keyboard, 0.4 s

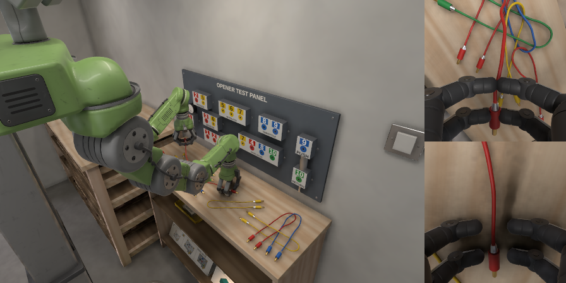R 33 808 900, 0 100 -1, 56 1 83, 24, tips 18 -20 130, 18 20 130, -18 20 130, -18 -20 131. L -171 669 1109, 0 100 0, -98 0 -19, 0, tips 19 8 130, 18 -5 131, -18 -11 129, -18 11 129. Base. Camera 805, -3 51 86, 100 6 0

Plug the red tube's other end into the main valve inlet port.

R> s1 x15 thumb 0 4 0 index 0 -6 0 middle 0 -6 0 ring 0 6 0
